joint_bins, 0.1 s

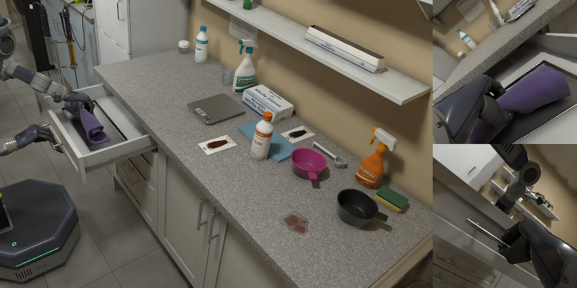R joints -34 -46 -20 73 -135 -82 149, 191 -163 791, 82 1 -57, 57 2 82, 0, tips 15 41 123, 23 48 123, 5 46 122, -13 47 121, -29 54 110. L joints -37 14 -37 85 -36 -77 74, 361 -143 838, 19 -9 -98, -98 7 -19, 22, tips 15 -24 124, 20 -62 125, 4 -60 125, -12 -56 122, -28 -57 109. Torso joints 639. Base. Camera -45 -1511 1797, 52 59 -62, 80 -59 10

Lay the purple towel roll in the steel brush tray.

128 128 128 128 128 128 128 1 128 128 128 128 128 128 128 128 128 128 128 128 128 128 128 129 133 133 124 146 124 120 48 128 128 128 128 128 128 128 128 128 128 128 128 128 128 128 128 128 128 128
